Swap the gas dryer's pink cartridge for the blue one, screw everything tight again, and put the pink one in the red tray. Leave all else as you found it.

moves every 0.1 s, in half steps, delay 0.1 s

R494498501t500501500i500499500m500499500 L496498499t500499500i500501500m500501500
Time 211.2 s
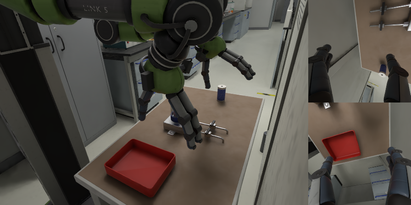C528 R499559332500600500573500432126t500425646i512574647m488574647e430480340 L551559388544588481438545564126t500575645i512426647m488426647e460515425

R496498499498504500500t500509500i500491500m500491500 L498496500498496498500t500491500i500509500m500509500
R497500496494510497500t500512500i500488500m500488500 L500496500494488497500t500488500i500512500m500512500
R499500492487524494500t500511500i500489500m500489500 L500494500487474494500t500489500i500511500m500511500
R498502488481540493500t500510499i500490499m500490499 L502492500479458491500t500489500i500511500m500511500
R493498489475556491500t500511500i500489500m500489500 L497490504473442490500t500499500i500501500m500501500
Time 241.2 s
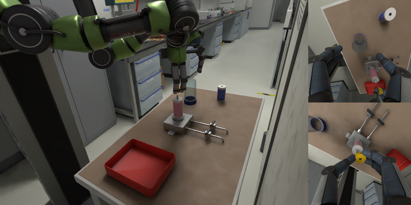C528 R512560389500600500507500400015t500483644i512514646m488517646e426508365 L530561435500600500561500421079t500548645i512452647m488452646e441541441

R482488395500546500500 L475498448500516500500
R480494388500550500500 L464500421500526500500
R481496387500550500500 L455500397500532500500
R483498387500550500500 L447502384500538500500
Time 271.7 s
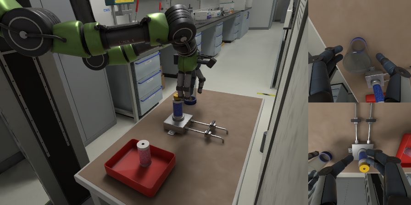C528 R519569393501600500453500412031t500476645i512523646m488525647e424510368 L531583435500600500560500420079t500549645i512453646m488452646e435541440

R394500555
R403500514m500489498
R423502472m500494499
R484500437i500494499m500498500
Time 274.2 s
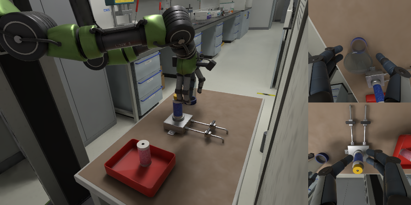C528 R521570390500600500453500412030t500476645i512523647m488523647e427507367 L531583435500600500560500420079t500549645i512453646m488452646e435541440

R440498530
R441500500
R450502496m500492498
Rm500491498
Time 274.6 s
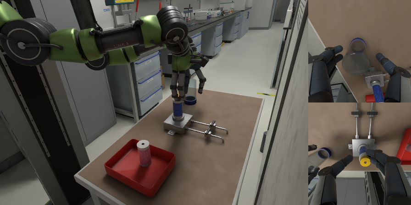C528 R514570394501600500454500411032t500476645i512523647m488528648e418516368 L531583435500600500560500420079t500549645i512453646m488452646e435541440

R493498495m500496499
R501500496m500499500
Rm500501500
hold
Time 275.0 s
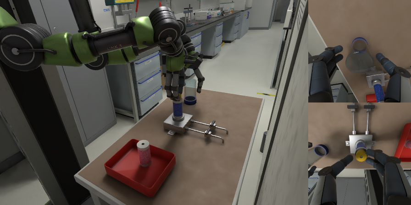C528 R513570394500600500453500412030t500476645i512523647m488522646e418516367 L531583436500600500561500420079t500549645i512453646m488452646e435541440

hold
hold
R492496501 L494494501
R492496499 L494494501
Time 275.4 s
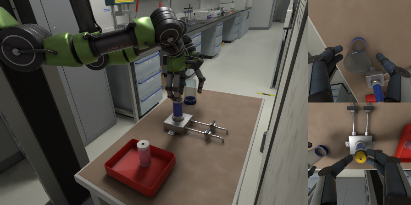C528 R513570393500600500453500412030t500476645i512523647m488523646e418516367 L531583435500600500560500420079t500549645i512453646m488452646e435541440

L494496499
hold
hold
hold
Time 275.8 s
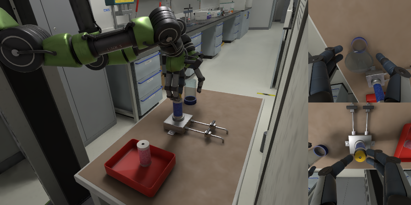C528 R512570393500600500453500412030t500476645i512523647m488523646e417517367 L530582435500600500561500420079t500549645i512453646m488452646e435541440

Ri500498499
R498500502500502500500t500504500i500494499m500496500
R498502502
R498502502500504500500t500504500i500495500m500496500
R498500500500508500500t500504500i500496500m500496500
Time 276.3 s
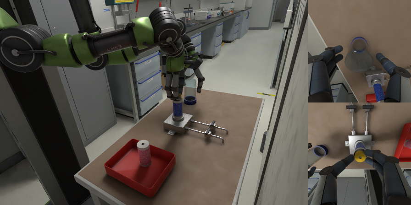C528 R512570393500600500452500412022t500480645i512518646m488519646e417517367 L530582435500600500560500420079t500549645i512453646m488452646e435541440

R498498500500520500500t500504500i500501500m500496500
R498498500500532500500t500499500i500499500m500501500
R498498500500544500500t500507497i500493498m500496498
R496498499500554500500t500513494i500488496m500490496
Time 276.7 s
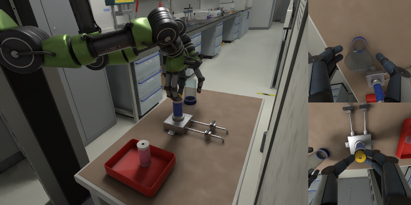C528 R512570393500600500440500420019t500481645i512517646m488518646e416518368 L530582435500600500560500420079t500549645i512453646m488452646e435541440

R496498499500558498500t500511496i500490497m500492498
R498498500500556498500t500513495i500489496m500491497
R496498499500540498500t500516494i500488496m500488496
Rt500518492i500487495m500485495
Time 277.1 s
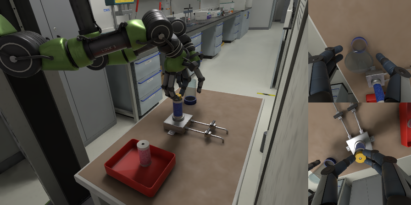C528 R513570393500600500419500441016t500483644i512514646m488517646e413521369 L530582435500600500560500420079t500549645i512453646m488452646e435541440

Rt500520491i500486494m500483493
Rt500522489i500485493m500481492
Rt500523489i500484493m500480492
hold
R496496501t500512496i500492497m500490497
R496496501500498500500t500499500i500500501m500499500
R496496501500482500500t500498500i500502500m500501500
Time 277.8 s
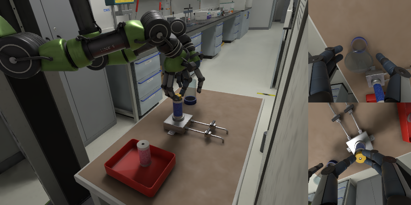C528 R513570393500600500417500444016t500483644i512514646m488517646e412521369 L530583435500600500560500420079t500549645i512453646m488452646e435541440

R496496503500458500500t500498500i500503500m500502500
R496496501500436500500t500497499i500503499m500503499
R496496501500422500500t500498500m500503500
R499496506500430500500m500502500
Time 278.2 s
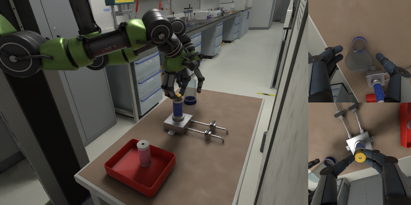C528 R512570393500600500432500427023t500479644i512518646m488520646e415519368 L530582435500600500561500420079t500549645i512453646m488452646e435541440

R504498513500454500500t500501500
R490496529t500501500
R460498547
R435498536
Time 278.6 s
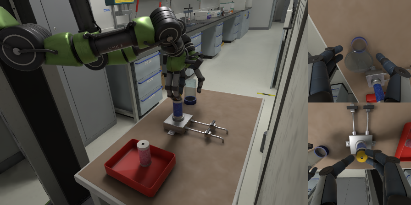C528 R513570395501600499452499412026t500479644i512524647m488522646e417517368 L530583435500600500560500420079t500549645i512453646m488452646e435541440

R424498496i500490498
R457498456i500487497
R513498433t500499500i500499499
R563500434t500498501i500504501m500501501
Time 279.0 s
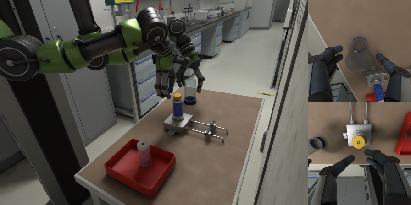C528 R503569395501600499453500412023t500480644i512517645m488522646e410523367 L530582436500600500561500420079t500549645i512453646m488452646e434541440

R593498438t500497501m500501500
R600496463i500504501m500501500
R504502499500500500500t500496502i500501500m500499500 B500500500
R481512504503500508500
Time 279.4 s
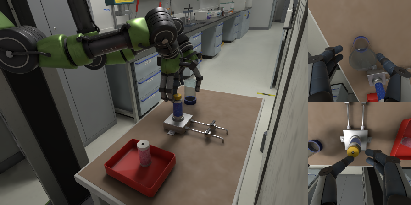C528 R514568389501600499454500411033t500472646i512522646m488523646e422512365 L528581437501600499561499420079t500549645i512453646m488452646e434541440

Rt500503500
Rt500506499
R475498503t500508498
Rt500506498
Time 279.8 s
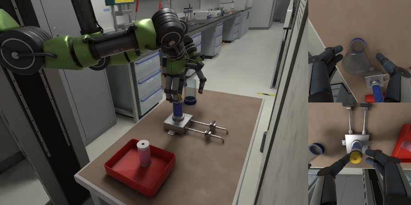C528 R510571391496600502455500411035t500470647i512522646m488522647e417518365 L531583435500600500561500420079t500549645i512453646m488452646e434541440

R492500501498502500500t500504498i500496500m500495500
R503498504496502497500t500501499
R509498509497504496500t500501500i500496500m500495500
R508494515497504494500t500501500i500496500m500496500
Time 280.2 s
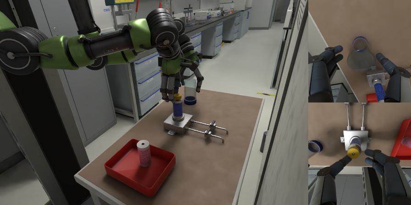C528 R508571392497600501455499411028t500473645i512519646m488518647e416518366 L530582436500600500561500420079t500549645i512453646m488452646e434541440

R504494515497506494500i500501500m500499500
Rt500508498i500495499m500494498
R497496506498506498500t500518494i500488496m500488495
R498498502500506500500t500526489i500481492m500481492
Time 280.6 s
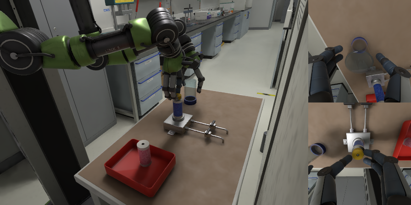C528 R510570394499600499452499412020t500477645i512517646m488513646e415518367 L530582436500600500561500420079t500549645i512453646m488452646e434541440

R498498502500514500500i500481491
R498498500500526500500t500520491i500478490m500489495
R498496498500540498500t500518492i500476490m500495498
R499496496500550498500
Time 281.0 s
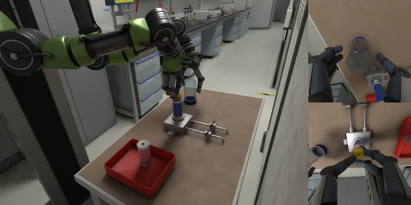C528 R510570394499600499445499417004t500485642i512516646m488496638e414519368 L530583436500600500561500421079t500549645i512453646m488452646e434541440

R499496496500556498500m500499500
R501496494500558498500t500517493i500477491m500499501
R501496492500548498500
R501496492498532498500t500515494i500479492m500501501
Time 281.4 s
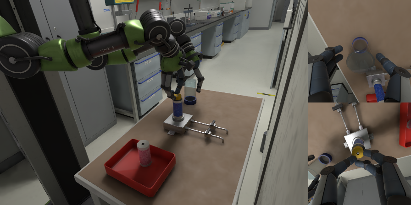C528 R509570395499600500423499436003t500485642i512515646m488495639e411522369 L530582436500600500561500421079t500549645i512453646m488452646e434541440

Rt500513495i500481492m500502501
Rt500514495i500483494
Rt500511496i500485495m500503502
R504498486500502498500t500510497i500487496
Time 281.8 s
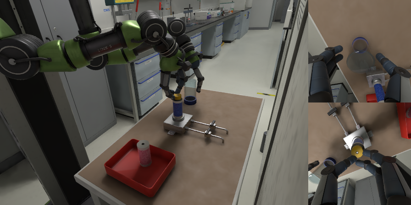C528 R509570396499600499417499444004t500485643i512514647m488497640e410522370 L530582436500600500561500421079t500549645i512453646m488452646e434541440

R502498486t500508497m500504502
Rt500507498i500489496m500504502
R498500498500500500500t500505499i500490497m500504503
Rm500503502
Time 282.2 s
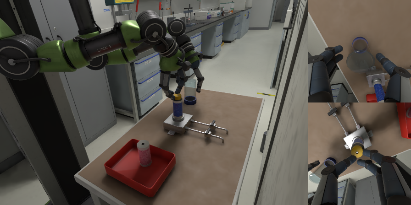C528 R509570395499600500417499444007t500484644i512514647m488501643e410522369 L530582436500600500561500420079t500549645i512453646m488452646e434541440

Rt500506498m500501501
Rt500507498i500490497
R498498500500500500500
hold
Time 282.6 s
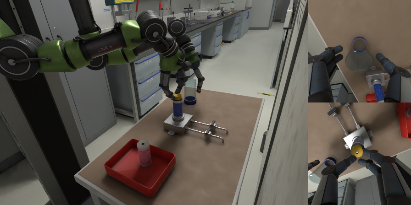C528 R509570396499600500417499444007t500485644i512514647m488503644e410522370 L530582436500600500561500420079t500549645i512453646m488452646e435541440

hold
hold
R498498500
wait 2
Ri500489496m500499500
hold
R499498496t500504499i500491497m500501500
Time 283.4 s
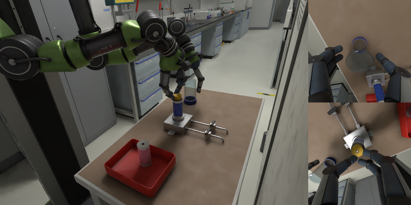C528 R509570396499600500417499444004t500487644i512514647m488502644e410522370 L530582436500600500561500420079t500549645i512453646m488452646e434541440

R502498488498502498500t500497500i500499498m500510501
R504498484t500490501i500507499m500519502
Rt500489501i500510499m500520502
Rt500489502i500511500
Rt500493501i500506500
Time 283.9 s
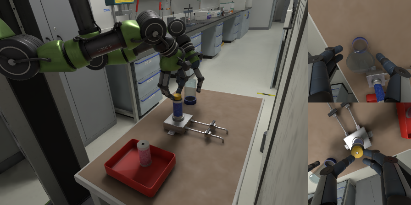C528 R510570394500600499417499444027t500477645i512521646m488520646e410522369 L530582436500600500561500420079t500549645i512453646m488452646e434541440

Rt500498500
Rt500501500
hold
hold
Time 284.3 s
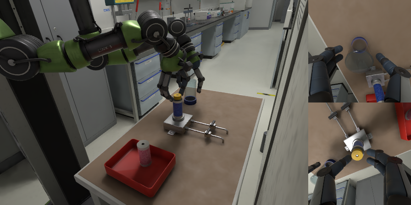C528 R510570394500600499417499444034t500473645i512525646m488524646e410522369 L530582436500600500561500420079t500549645i512453646m488452646e434541440

R498498500500490500500
R500498498500476500500
R502498498500462500500
R504498499500454500500
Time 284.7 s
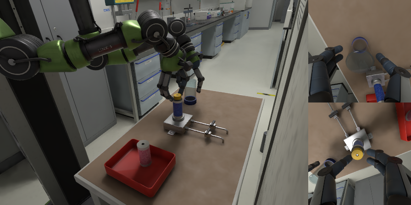C528 R510570394500600499421499439033t500474646i512525646m488524646e412521369 L530582436500600500561500420079t500549645i512453646m488452646e434541440

R504498499500450500500
R504498499502448500500
R504496499502448500500
R504498499502448500500
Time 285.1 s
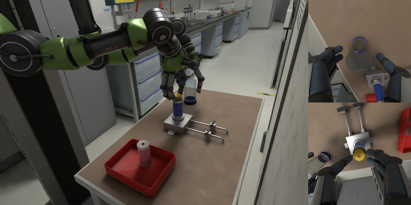C528 R511570394500600499441499419033t500474646i512525646m488524646e416518368 L530582436500600500561500420079t500549645i512453646m488452646e434541440

R504496499500458500500
R500498498500472500500
hold
R496498499
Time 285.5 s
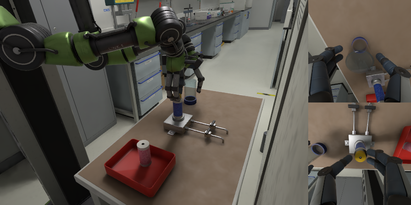C528 R512570394500600499460499408033t500474646i512525646m488524646e419515367 L530583436500600500561500420079t500549645i512453646m488452646e434541440

hold
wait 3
R500500500
hold
hold
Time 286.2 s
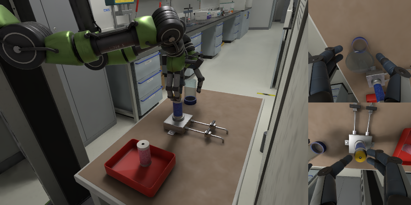C528 R512570394500600499461499408033t500474646i512525646m488524646e419515367 L530583436500600500561500420079t500549645i512453646m488452646e434541440

hold
Rt500504500i500496500m500497500
R498498500500502500500t500508500i500493500m500493500
Rt500507498i500495499m500495499
Rt500503500i500498500m500498500
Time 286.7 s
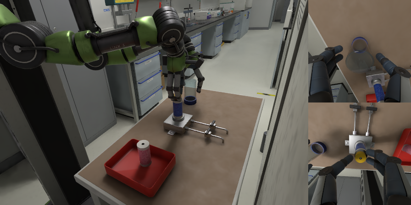C528 R513570393500600499460499408024t500479646i512521646m488520646e420515367 L530582436500600500561500420079t500549645i512453646m488452646e434541440

R498498502500504500500t500504500i500496500m500501500
R498498502500508500500
R498498502500516500500i500496500
R498498500500526500500t500506498i500496499m500494499
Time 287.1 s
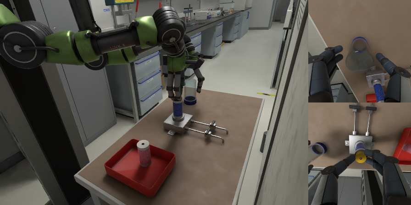C528 R513570394499600499458499409019t500483645i512517646m488521646e419515367 L530582436500600500561500420079t500549645i512453646m488452646e434541440

R498498500500536498500t500514494i500490496m500487496
R496498499500544498500t500521489i500483493m500481493
R498498500500548498500t500517491i500487494m500484494
R498496500500550498500t500516493
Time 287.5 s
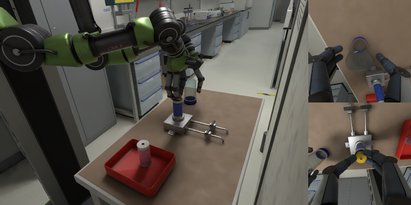C528 R513570394500600499441499419014t500486644i512515646m488519646e416518368 L530583436500600500561500420079t500549645i512453646m488452646e434541440

R496496499500550500500t500518492i500485495m500483494
R496496499500548498500t500522489i500484493m500480492
R496496501500536500500t500523488i500483493m500479491
Ri500484493
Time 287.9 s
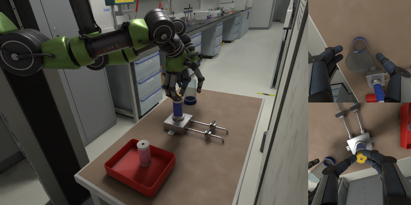C528 R513570393500600499422499438014t500486644i512514645m488519646e414520369 L530583436500600500561500420079t500549645i512453646m488452646e434541440

R494496503500510500500t500523489i500485494m500478492
R494496503t500522489i500487494
hold
hold
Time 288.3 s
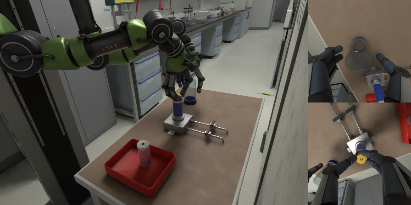C528 R513570393500600499418499443013t500486644i512512645m488520646e413520369 L530583436500600500561500420079t500549645i512453646m488452646e434541440

R494496503500506500500t500520490i500489495m500478491
R494496503500514500500
R494496503500520500500t500520491m500479492
R493496505500520500500
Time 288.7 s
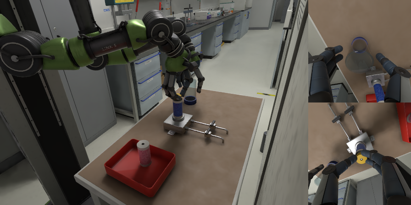C528 R513570393500600499415499448012t500486644i512511645m488520646e413520369 L530583436500600500561500420079t500549645i512453646m488452646e434541440

R493496505500514500500i500490496
hold
Rt500518492i500492497
hold
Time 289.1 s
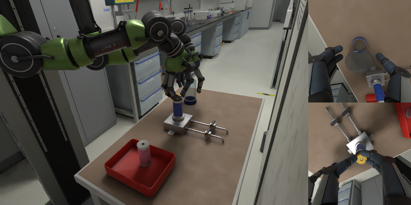C528 R513570393500600499412499453012t500486644i512511645m488520646e413520370 L530583436500600500561500420079t500549645i512453646m488452646e434541440

Rt500517493i500493497m500480492
Rt500516493i500494497
Rt500508497i500497499m500490497 Lt500492500i500509500m500509500
Rt500500499i500499500m500499500 Lt500488500i500512500m500512500
R493488507t500499500i500501500m500501500 L498498502t500488500i500512500m500512500
R493476507t500498500i500503500m500502500 L498498500t500488500i500512500m500512500
R488454500t500497500i500504500m500503500 Lt500495500i500504500m500504500
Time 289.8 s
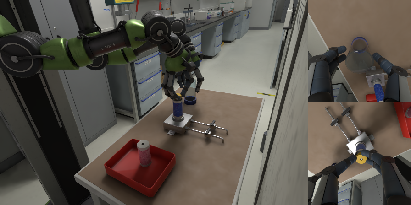C528 R513570393500600499412499453016t500484644i512512646m488521647e413520370 L530583436500600500561500420057t500537646i512464647m488463646e434541440

R477430491500498500500t500492500i500511500m500508500 Lt500483496i500513498m500513498
R456430466500494500500t500482501i500521500m500515500 Lt500498500i500501500m500501500
R432448436500488500500t500476501i500526501m500522500 Lt500488497i500511498m500509498
R409472413500484500500t500472501i500528501m500526500 L498496498t500479493i500519495m500517496
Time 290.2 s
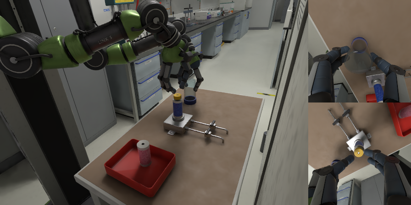C528 R509560391500600499413500451041t500472645i512527646m488532647e409523368 L530583436500600500561500421047t500532645i512468647m488468646e434541440

R396486401500480500500t500479500i500521500 Lt500475491i500521494m500520495
R392490399500480502500t500487500m500509500 L498488500t500477493
R390492401500480502500 L498478502t500479494i500520495m500518496
R392492401500480502500 L498456502t500481495i500519496m500517496
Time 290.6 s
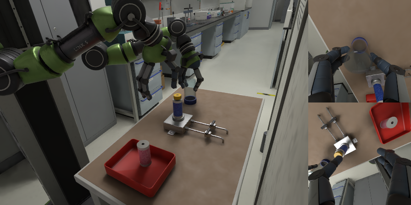C528 R494557375501600499418500443088t500447646i512551647m488553647e396532361 L530582435500600500561500420044t500530644i512468646m488469646e435541440

R390494401500480502500 L498428502i500518496
R394494403500480502500i500501500 L498400500t500482495m500516496
R400494406500480502500 L498378500i500517496m500515497
R414494420500484502500 L493370491t500483496i500516496
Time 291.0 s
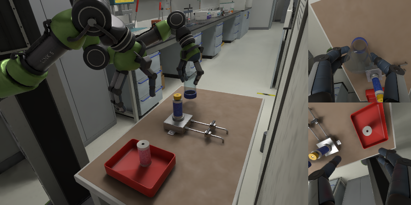C528 R477556360500600500424500434089t500446646i512552647m488553647e384536356 L530571436500600500561500420044t500530644i512469646m488469646e438541441

R434496439500488502500 L487370476500502500500
R457498462500492502500 L476388452500510502500
R476498481 L465414427500524500500t500483496m500514497
L454444405500536502500
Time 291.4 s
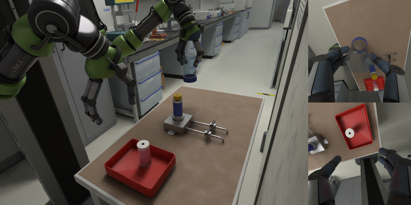C528 R467556350500600500429500430090t500446646i512553647m488553647e378538354 L528551431501600500559500419044t500531645i512469646m488469646e445540441

L448470388500540500500
L443486379500542502500
L440496375500542500500t500484496i500515497m500513497
L441500379500540500500
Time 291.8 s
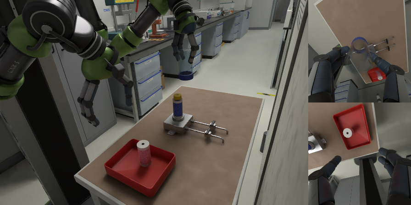C528 R467556350499600500429499429090t500446646i512553647m488553647e379538354 L521546414500600501540500408044t500531645i512469646m488469646e443540438

L447500386498538500500
L456504407498530502500
L468510435498520502500
L480514465498512502500
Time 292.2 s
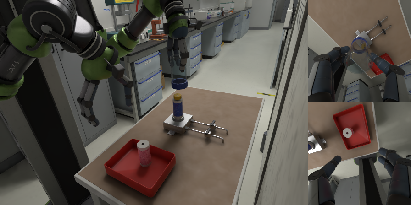C528 R466556350499600500429499429090t500446646i512553647m488553647e379538354 L513546396500600501521501402044t500531645i512469646m488469646e442540436

hold
hold
L498500500
hold
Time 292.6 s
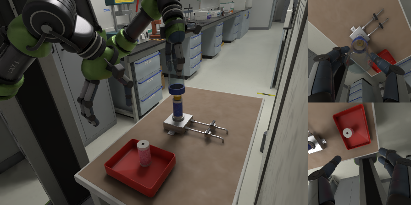C528 R467556350499600500429499429090t500446646i512553647m488553647e379538354 L511548393500600500517500401044t500531645i512469646m488469646e441540436

hold
hold
L498498500
L500500500
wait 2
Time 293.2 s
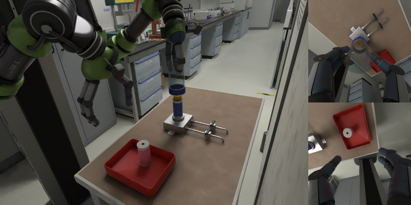C528 R467556350499600500429499429090t500446646i512553647m488553647e379538354 L512548393500600500517500401044t500531645i512469646m488469646e441540436

hold
L498502500500496498500
L498508500500490498500
L498520500500482500500
L498530500500474500500
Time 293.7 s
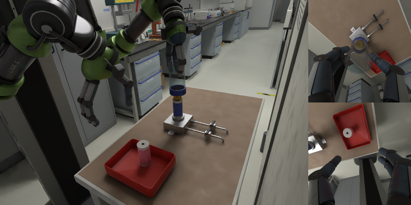C528 R467556350499600500429499429090t500446646i512553647m488553647e379538354 L512550393500600500521500402044t500531645i512469646m488469646e440541436

L498540500500466500500
L496546499500460498500
L496550499500456498500
L498552500500454498500
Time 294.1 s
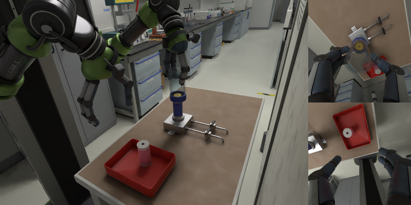C528 R467556350499600500429499429090t500446646i512553647m488553647e379538354 L512557393500600500541500409044t500531645i512469646m488469646e434541438

L498552500500454500500
L498552500500454500500
L498548500500458498500
L498542500500464498500
